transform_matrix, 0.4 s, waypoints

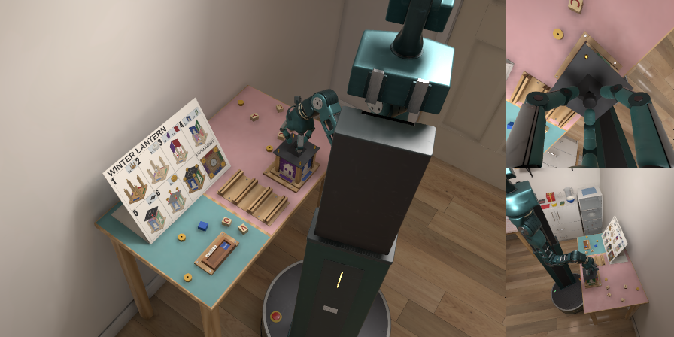R 258 251 157, 0 0 -100, -15 -99 0, 40, tips 0 -28 152, 24 14 152, -25 14 152. Base. Camera -913 44 1469, 60 19 -78, 31 -95 1
matrix: 0.988 -0.153 0.005 0.258 -0.153 -0.988 0.004 0.251 0.004 -0.004 -1.000 0.157; gripper: 0.040; thumb: 0.000 -0.028 0.152; index: 0.024 0.014 0.152; middle: -0.025 0.014 0.152
base: 0.000 0.000 0.000

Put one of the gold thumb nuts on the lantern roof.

matrix: 0.998 -0.054 0.023 0.266 -0.054 -0.998 0.031 0.252 0.022 -0.033 -0.999 0.206
